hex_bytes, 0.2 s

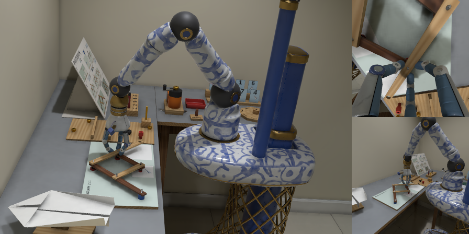R -140 813 1492, 1 100 -1, -77 2 64, 25, tips 0 -22 147, 16 10 147, -18 10 146. Base. Camera 862, 4 40 91, 99 -10 0

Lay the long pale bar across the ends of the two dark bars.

800800800800800800D7A8007E380B80D8147FA7F88127F9800800800
